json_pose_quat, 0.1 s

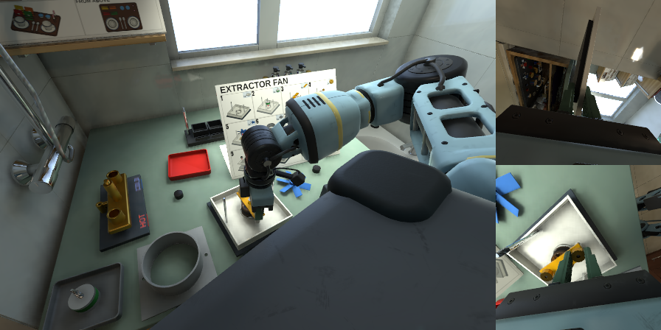R 346 -288 67, 0 0 -100, -84 54 0, 23. L 211 388 23, 87 -50 0, 0 1 100, 16. Base. Head -39 43. Camera 94 -51 556, 57 -46 -69, -63 -78 0
{"right": {"position": [0.346, -0.288, 0.067], "rotation": [0.001, 0.481, -0.877, 0.000], "gripper": 0.023}, "left": {"position": [0.211, 0.388, 0.023], "rotation": [0.613, 0.610, 0.357, 0.353], "gripper": 0.016}, "base": [0.000, 0.000, 0.000], "head": [-0.678, 0.757]}

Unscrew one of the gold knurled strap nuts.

{"right": {"position": [0.346, -0.288, 0.066], "rotation": [0.001, 0.672, -0.740, 0.000], "gripper": 0.000}, "left": {"position": [0.211, 0.387, 0.024], "rotation": [0.614, 0.609, 0.356, 0.354], "gripper": 0.000}}
